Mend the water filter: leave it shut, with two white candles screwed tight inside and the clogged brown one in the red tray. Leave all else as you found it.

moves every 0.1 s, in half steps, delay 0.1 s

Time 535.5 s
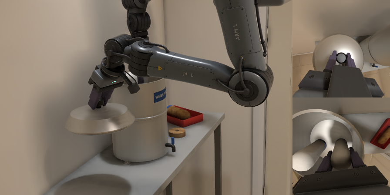C516 R490586626500600500539500592051e542486668 L456584552459582539569500573031e558559493

R497500501500606500500e507514503
R497500501498606499500e504506502
R498500504497606501500e500498500
R498500504500606500500
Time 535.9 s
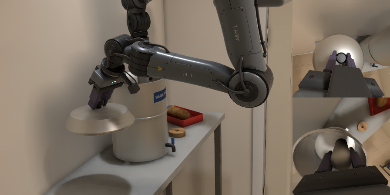C516 R490586626500600500590500544051e543490668 L456584552459582539569500573031e558559493

R498500504500606500500e498498499
R498500504500606500500e499492502
R499500502500606500500
R499500502500606500500e502502501
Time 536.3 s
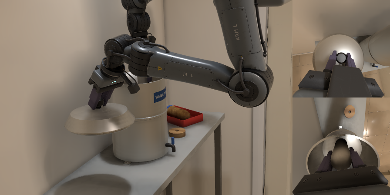C516 R490586626500600500594500465051e543489668 L456584552459582539569500573031e558559493

R499500502500606500500e498494499
R501500503500606500500
R501500503500606500500e500498500
R501500503500606500500e498496499
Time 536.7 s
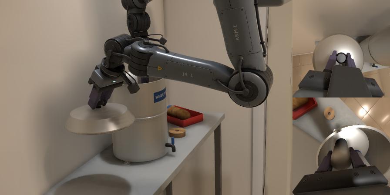C516 R490586626500600500530500405051e543490668 L456584552459582539569500573031e558559493

R499500502498606499500
R499500502498598499510
R500500500498560499509e504506502
R500500500500520500500
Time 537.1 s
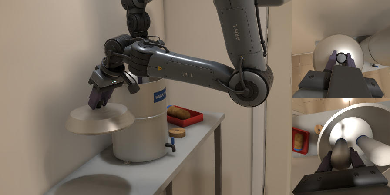C516 R490586626500600500461500408051e544492668 L456584552459582539569500573031e558559493

hold
hold
R500500500
R500500500498494499500
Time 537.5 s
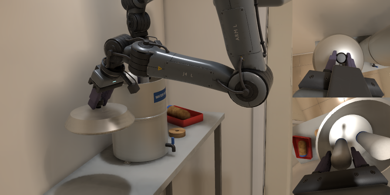C516 R490586626500600500445500416060e544491668 L456584552459582539569500573031e558559493

R500500500500458500500
R500500500500422500500
R498500499500406500500
R500500500500404500500e494478499
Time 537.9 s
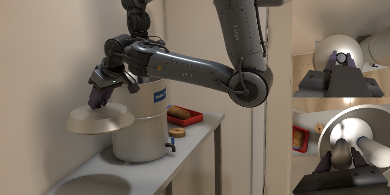C516 R490586626500600500474500404060e543490668 L456584552459582539569500573031e558559493

R500500500500404500500
R498498499500402500500
R500500500500404500500
R500500500499404502500e493480497
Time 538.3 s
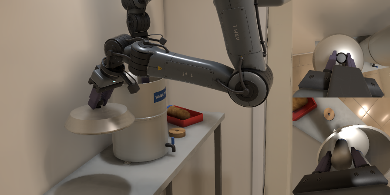C516 R490586626500600500546500411060e542486668 L456584552459582539569500573031e558559493

R500500500500404500500
R498498499500404500500
R500500500500402500500e495476498
R500500500499402502500
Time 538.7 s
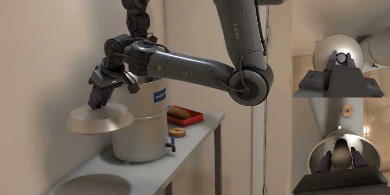C516 R490586626500600500594500465060e540482667 L456584552459582539569500573031e558558492

R500500500501404503500
R500498500502404501500
R500500500500404500500e490474493
R499500502500410500500
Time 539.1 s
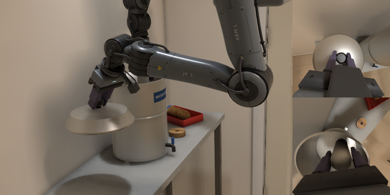C516 R490586626499600500596501529060e539478666 L456584552459582539569500573031e558559493

R499498502500444500500
hold
hold
R500500500500500500460
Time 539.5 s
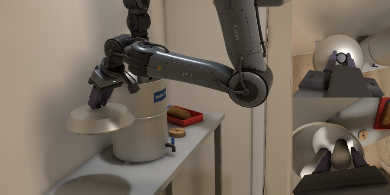C516 R490586626500600499568500574060e537474665 L456584552459582539569500573031e558559493

R500500500500500500460
R500500500500502500460
hold
R499500502500500500460
R499500502500500500490
